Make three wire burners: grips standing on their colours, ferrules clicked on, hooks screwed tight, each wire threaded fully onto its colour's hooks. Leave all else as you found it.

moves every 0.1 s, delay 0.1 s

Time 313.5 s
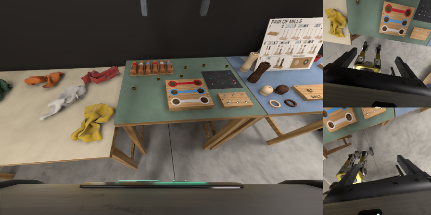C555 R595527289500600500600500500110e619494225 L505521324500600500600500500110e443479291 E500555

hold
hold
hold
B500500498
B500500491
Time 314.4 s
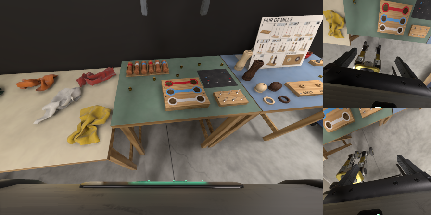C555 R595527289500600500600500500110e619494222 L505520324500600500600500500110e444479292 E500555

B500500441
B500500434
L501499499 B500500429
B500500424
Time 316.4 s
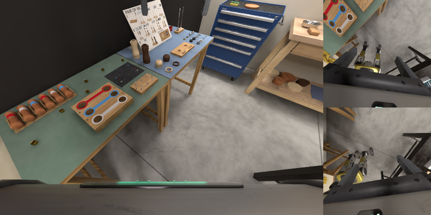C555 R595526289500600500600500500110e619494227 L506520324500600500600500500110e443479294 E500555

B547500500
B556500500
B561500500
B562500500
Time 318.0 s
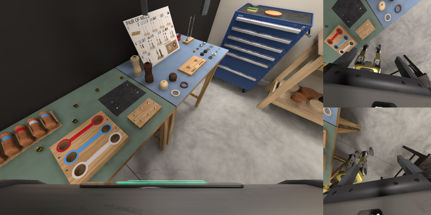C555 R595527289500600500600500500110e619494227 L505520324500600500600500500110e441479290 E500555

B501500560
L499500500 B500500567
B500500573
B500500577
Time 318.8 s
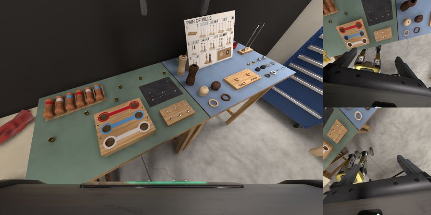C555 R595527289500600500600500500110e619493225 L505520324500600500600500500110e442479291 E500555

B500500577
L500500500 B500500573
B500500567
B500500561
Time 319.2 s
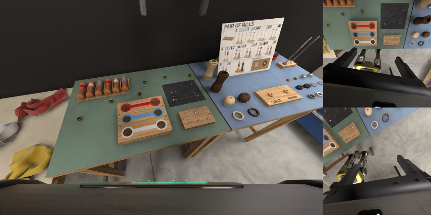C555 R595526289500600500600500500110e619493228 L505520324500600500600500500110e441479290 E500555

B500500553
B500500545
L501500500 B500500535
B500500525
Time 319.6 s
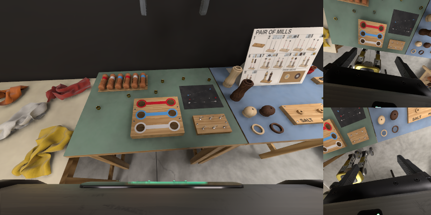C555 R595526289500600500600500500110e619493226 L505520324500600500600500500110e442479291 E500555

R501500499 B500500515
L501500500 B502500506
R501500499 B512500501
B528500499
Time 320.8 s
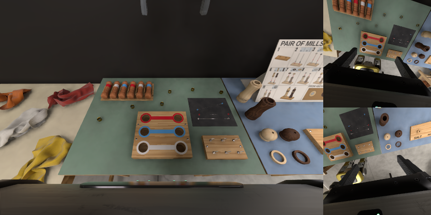C555 R595526289500600500600500500110e619494225 L505520324500600500600500500110e443479292 E500555

hold
hold
hold
hold
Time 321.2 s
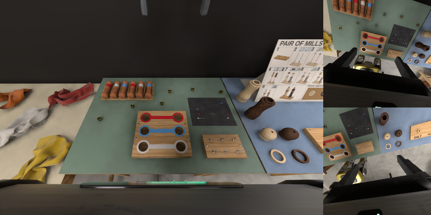C555 R595526289500600500600500500110e619494225 L505520324500600500600500500110e443479291 E500555

hold
hold
R498501500500500501500
R495502502501501503500
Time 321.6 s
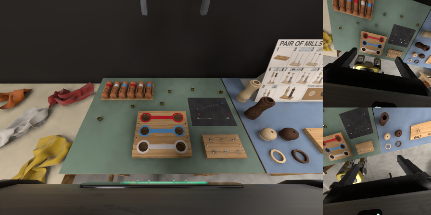C555 R595526289500600500600500500110e619494225 L505520324500600500600500500110e443479291 E500555

R491504504501502506500e501502500
R487505505502503508500e501502499
R482506506502504511500e502503499
R477506508503505514500e503505500
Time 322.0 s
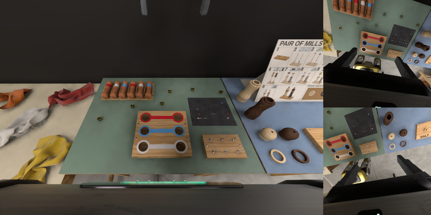C555 R590528291491600502599510496110e619495225 L505520324500600500600500500110e443479291 E500555

R474505510503507517500e503506500
R470503511502508520500e503507500
R466501511501510523500e504509500
R463498513500512526500e504509500
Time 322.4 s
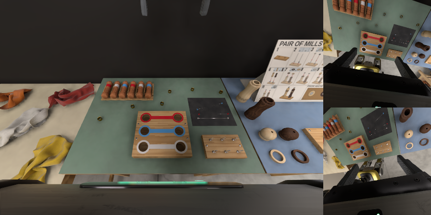C555 R578530295465593508592536487110e621498225 L505520324500600500600500500110e443479291 E500555

R462493515499514528500e504509500
R462488517497517530500e505511500
R463483519495519533500e505512500
R467478521492521536500e505512501
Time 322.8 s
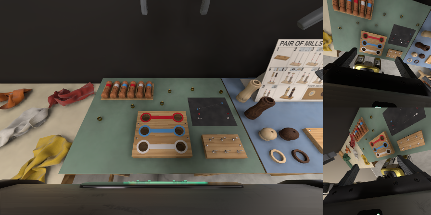C555 R562527302432572517564569467110e623502225 L505520324500600500600500500110e443479291 E500555

R473475525488523537500e505512502
R481473528485524538500e505513503
R489474532481525540500e505514502
R498477536478526541500
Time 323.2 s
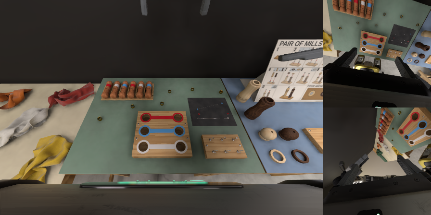C555 R552516313412532535505579439110e625507226 L505520324500600500600500500110e443479291 E500555

R508483539474527541500
R517492540471528541500
R524504541467528541500
R529516539465527541500
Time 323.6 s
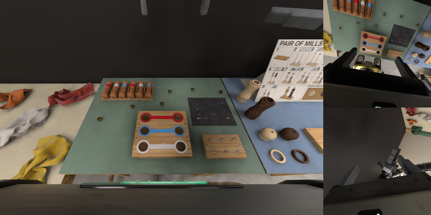C555 R556510329423500564440533427110e626513228 L505520324500600500600500500110e443479291 E500555

R532528536463527541500
R532538530461526541500
R530546523460526540500
R526550516460526540500
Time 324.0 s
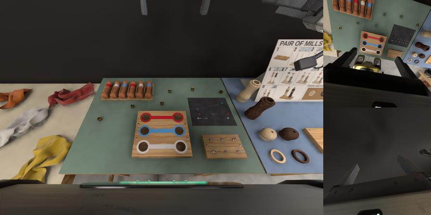C555 R569524343453506588421453461110e628520231 L505520324500600500600500500110e443479291 E500555

R520552509461526539500
R514553502462526538500
R509551495463526535500
R504547490464525533500
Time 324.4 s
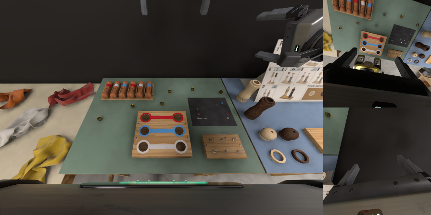C555 R577546346476538589461412527110e629526237 L505520324500600500600500500110e443479291 E500555

R499542485465525530500
R495538480467526525500e499512519 Le500500500
R493533476468525521500e498508520
R491528472468525518500e498506520
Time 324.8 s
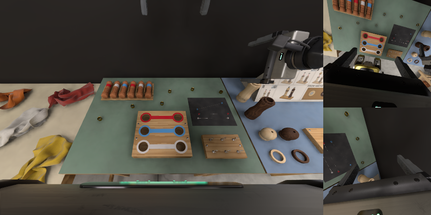C555 R576561341482566573508427568110e628530242 L505520324500600500600500500110e443479291 E500555

R491524470470523513500e497504520
R493518470473521508500e497503519
R494513470475520505500e497501518
R496509471478518503500e497499516
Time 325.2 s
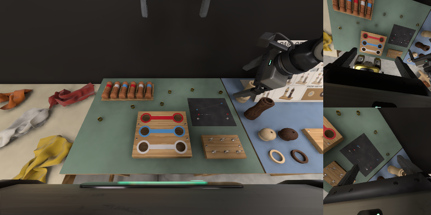C555 R572573327487591540550471582110e627533252 L505521324500600500600500500110e442479292 E500555

R497505473480516501500e497498514
R499503475483514499500e496498513
R499501478485511497500
R500499481487509497500
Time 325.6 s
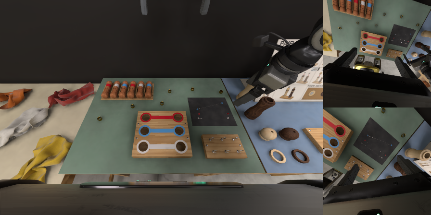C555 R571574315493598516568493573110e626531257 L505520324500600500600500500110e443479291 E500555

R501499484490508497500
R502499488492507497500
R501498491494504497500
R500498495496502498500
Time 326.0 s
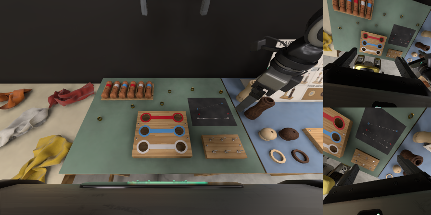C555 R572574309498600503575499566110e625531259 L505520324500600500600500500110e443479291 E500555

R500499498
hold
hold
hold
L501500500500500499500
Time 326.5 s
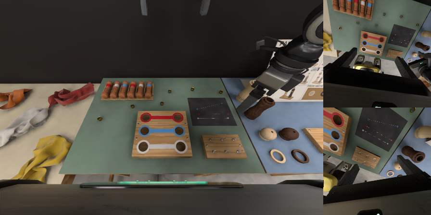C555 R572573308500600500576500564110e625531261 L505520324500600500600500500110e443479291 E500555

L504501499499500497500
L508502497498501495500
L511503496497501492500e496502502
L515502495495501489500e494502501
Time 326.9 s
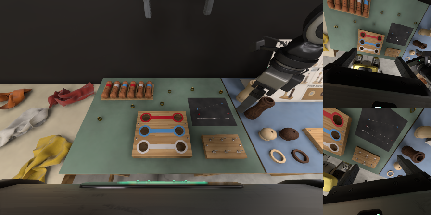C555 R572573308500600500576500565110e625531261 L509521323507600497600493499110e442480292 E500555

L518501493494501486500e492504503
L522500492494500483500e490506505
L525497491493499480500e488508506
L527493490491499478500e487508505
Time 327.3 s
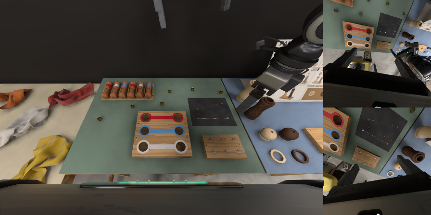C555 R572573308500600500576500565110e625531261 L516521321527596490596473500110e439481293 E500555

L528488490490498476500e486509505
L528483492489495474500e485510506
L527477494487493472500e483512506
L525471498486491471500e482513506
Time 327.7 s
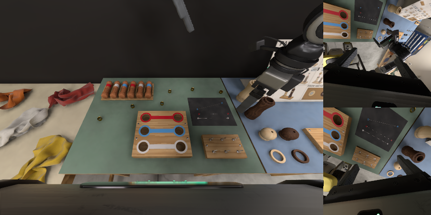C555 R572573308500600500576500565110e625531261 L530514316565573477576437514110e431486296 E500555

L522466503484489471500e482514505
L516462509483487470500e481515505
L510459516482484470500e479516504
L502459525480481471500e479517503
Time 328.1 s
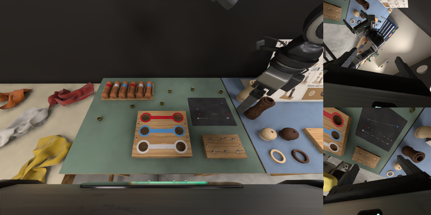C555 R572573308500600500576500565110e625531261 L537498320592532480538419544110e423493298 E500555

L494462534478479473500e479518502
L485468542476476475500e478519501
R500500500 L477476548474474477500e478519500
L469488553473473480500e478520499
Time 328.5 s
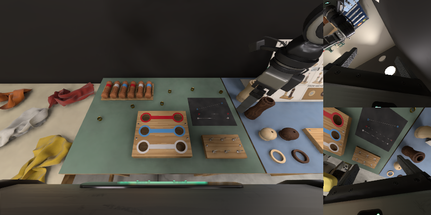C555 R572573308500600500576500565110e625531261 L533485334600497505495431572110e416498298 E500555

L462500556472473483500e479520498
L456514555470472486500e479520496
Re501498499 L452528551468472489500
L450543544467473493500e481518494
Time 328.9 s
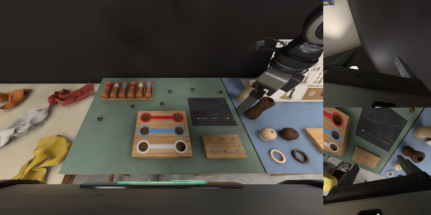C555 R572574308500600500576500565110e625531260 L513489360584488553445478581110e405508297 E500555

L448553535467474496500e480518492
L447562524466475499500e481517491
L448568511466477502500e482516490
L450571498466480505500e484515490
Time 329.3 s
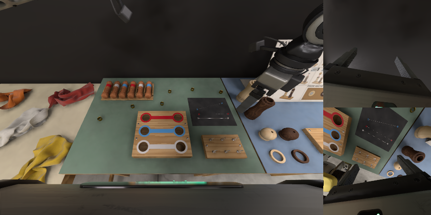C555 R572574308500600500576500565110e625531260 L494511370562515577421513561110e398514294 E500555

L452572487466482507500e484515489
L455569477467484508500e486512489
L458565468468487509500e486511488
L461558460469489510500e488510489
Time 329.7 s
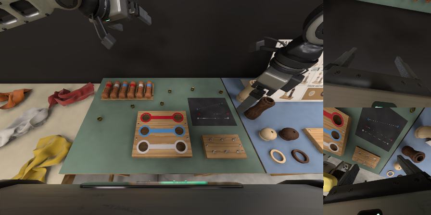C555 R572574308500600500576500565110e625531260 L471544361536562569407526525110e390522288 E500555

L463551455470491511500e490510490
L466543452472493511500e489508489
L469536452474496510500e490507489
L472529454477497510500e493505491
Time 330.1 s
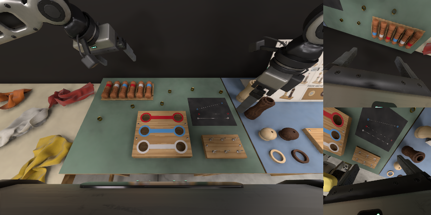C555 R572574308500600500576500565110e625531260 L456564341519590540402518506110e385526283 E500555

L475523456479498509500e494506492
L478517460481499508500e495506493
L481511465484499507500e496504494
L484508470486500507500
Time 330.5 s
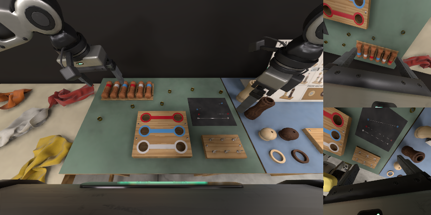C555 R572574308500600500576500565110e625531260 L447572323507599514400507500110e382528279 E500555

L487506476489500505500
L490504482492500504500
L493502487494500503500
L497501493
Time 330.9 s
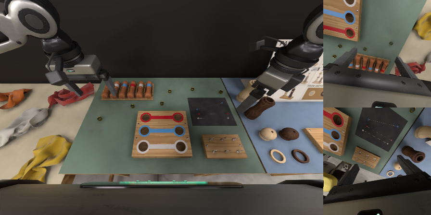C555 R572573308500600500576500565110e625531260 L442573315500600501400500500110e381529277 E500555

hold
hold
L501503506500500500460
L503507513500500500460
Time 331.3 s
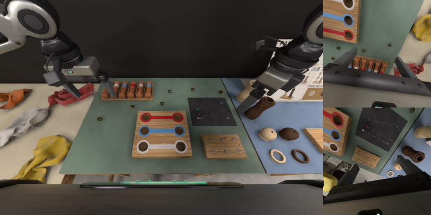C555 R572573308500600500576500565110e625531261 L442574315500600500400500500109e381529277 E500555

L506514524500500500460
L508519532500501500469
L509522538
L510524541
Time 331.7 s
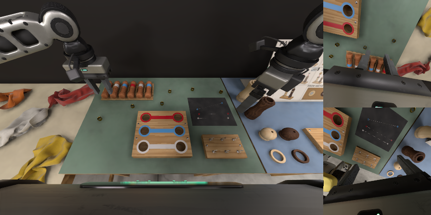C555 R572573308500600500576500565110e625531260 L445581328500600500400500500039e387532285 E500555

L510525542
L510525543
L510524543
L510525543
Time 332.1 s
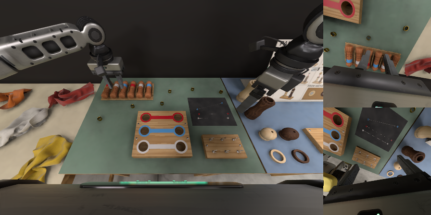C555 R572573308500600500576500565110e625531260 L449592346500600499400500500039e398537295 E500555

L510525543
L510524543
L510523540
L509521536
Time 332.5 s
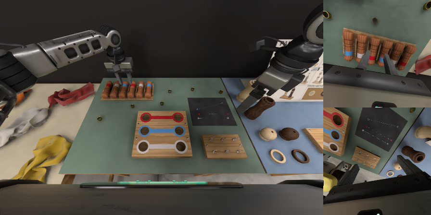C555 R572573308500600500576500565110e625531260 L454602363500600499400500500039e414541304 E500555

L507515527
L504509518
L502504510
hold
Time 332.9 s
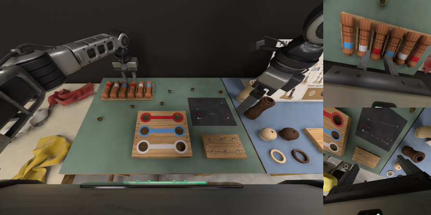C555 R572573308500600500576500565110e625531260 L456607372500600500400500500039e425543307 E500555

hold
hold
hold
L500507500
L499515500
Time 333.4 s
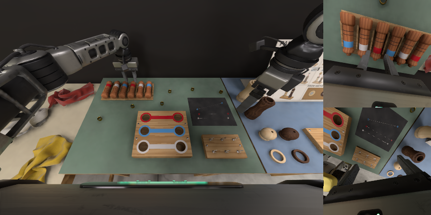C555 R572573308500600500576500565110e625531261 L456608372500600500400500500039e425544307 E500555

L499522500
L500523500
L500519500
L500513500
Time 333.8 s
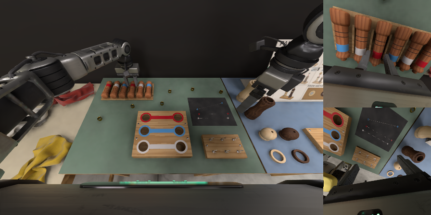C555 R572573308500600500576500565110e625531260 L455617372500600500400500501039e427548307 E500555

L500506500
hold
hold
L500500500500499500461
hold
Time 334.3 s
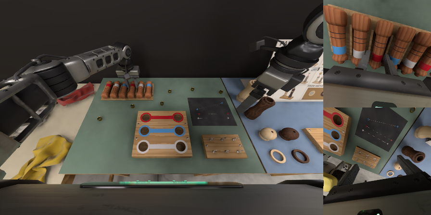C555 R572573308500600500576500565110e625531260 L455619372500600500400500500039e428549307 E500555

hold
hold
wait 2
L500495500e498494501
L500489500500501500500
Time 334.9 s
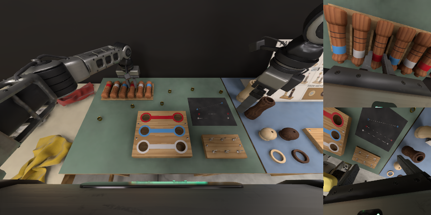C555 R572573308500600500576500565110e625531260 L455619372500600500400500500027e428548307 E500555

L502480499501501500500
L506474496503501499500
L512472491509502498500
L519474485514503497500
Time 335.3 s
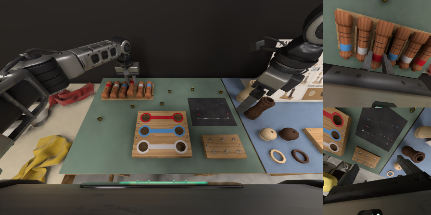C555 R572574308500600500576500565110e625531260 L457610371501600504400501501027e420544305 E500555

L525479479518504496500
L530482475520505495500
L535485472522506494500
L538487470524506494500
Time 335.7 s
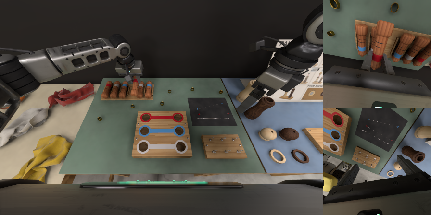C555 R572574308500600500576500565110e625531260 L468601362507595532400505508027e406543300 E500555

L538488468525506494500
L538487468526506494500
L539486468526507493500
L539486468526507494500
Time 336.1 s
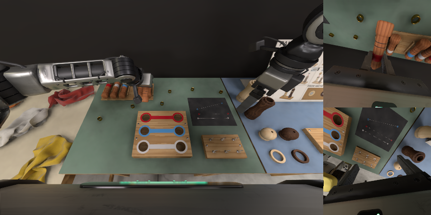C555 R572574308500600500576500565110e625531260 L484595348519575563402508520027e404549297 E500555

L539487468527506494500
L538487468527505494500
L538491468527506494500
L537495467527506494500e532531499
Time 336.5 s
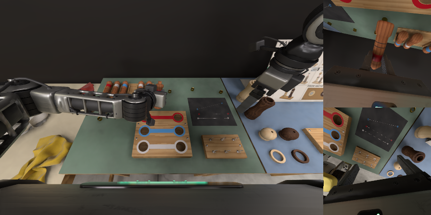C555 R572574308500600500576500565110e625531260 L500590334531544584405507531027e414561297 E500555

L535499467525506494500e534529497
L533501469524505494500
L526502475519504495500
L518501482513503497500
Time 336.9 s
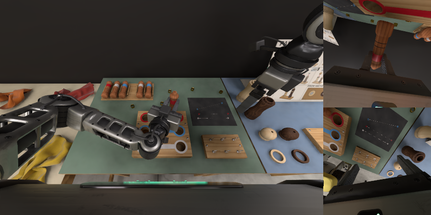C555 R572573308500600500576500565110e625531260 L515590320540509591409502540027e427573295 E500555

L510500491507502499500
hold
L500500500
hold
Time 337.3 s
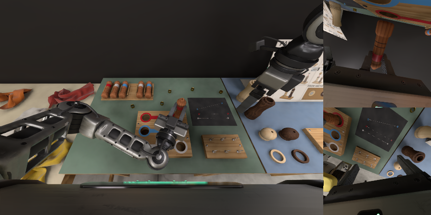C555 R572573308500600500576500565110e625531260 L519591317543500590410500543027e430575294 E500555

hold
L500503501
L500507501
L500513501501500500500
L501516501
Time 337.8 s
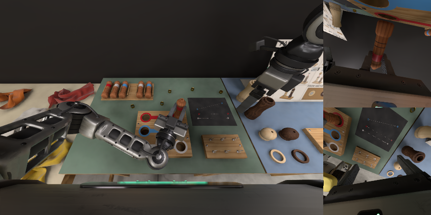C555 R572573308500600500576500565110e625531260 L519592317543500590410500543027e430575294 E500555

L501517501
L500514500
L500511500
L500508499500500500523
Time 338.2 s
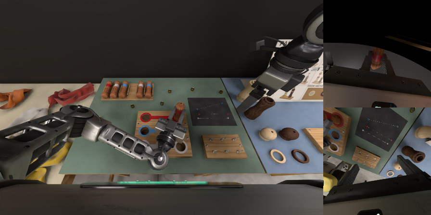C555 R572573308500600500576500565110e625531260 L519599317542499591409500542027e431578292 E500555

hold
L500501500
hold
hold
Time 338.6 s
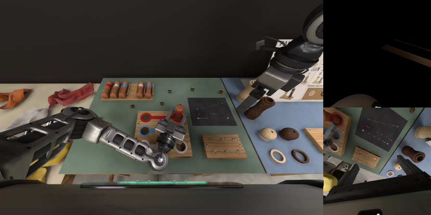C555 R572573308500600500576500565110e625531260 L519601317542499591409500542050e431579291 E500555

hold
hold
hold
hold
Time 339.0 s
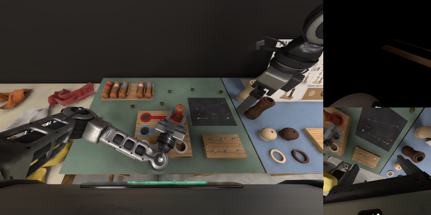C555 R572573308500600500576500565110e625531260 L519601317542499591409500542050e431579291 E500555

hold
L500495500e501496503
L500488499e500494505
L499476499499500500500e498491507
L496467501497499500489
